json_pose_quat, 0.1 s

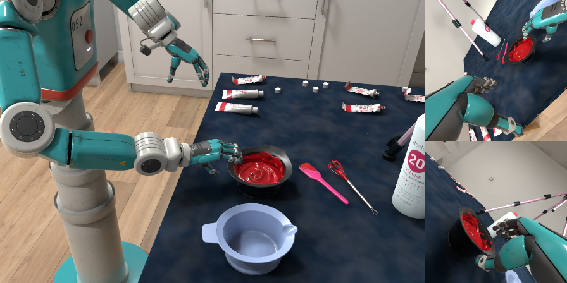R 411 -133 83, 54 28 -79, 71 36 61, 44, tips 10 4 82, 14 58 83, 3 57 82, -8 59 80, -18 59 72. L 299 19 179, 0 0 -100, -100 0 0, 63, tips 10 8 81, 14 -69 82, 3 -70 83, -8 -70 80, -19 -69 68. Camera 511 -790 601, -15 81 -57, 98 19 0
{"right": {"position": [0.411, -0.133, 0.083], "rotation": [0.165, 0.493, 0.808, 0.277], "gripper": 0.044, "thumb": [0.010, 0.004, 0.082], "index": [0.014, 0.058, 0.083], "middle": [0.003, 0.057, 0.082], "ring": [-0.008, 0.059, 0.080], "little": [-0.018, 0.059, 0.072]}, "left": {"position": [0.299, 0.019, 0.179], "rotation": [0.000, 0.707, -0.707, -0.001], "gripper": 0.063, "thumb": [0.010, 0.008, 0.081], "index": [0.014, -0.069, 0.082], "middle": [0.003, -0.070, 0.083], "ring": [-0.008, -0.070, 0.080], "little": [-0.019, -0.069, 0.068]}}

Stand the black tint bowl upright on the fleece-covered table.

{"right": {"position": [0.419, -0.129, 0.057], "middle": [0.003, 0.058, 0.082], "ring": [-0.008, 0.058, 0.080], "little": [-0.018, 0.060, 0.071]}, "left": {"position": [0.300, 0.019, 0.179], "rotation": [0.000, 0.707, -0.707, 0.000]}}
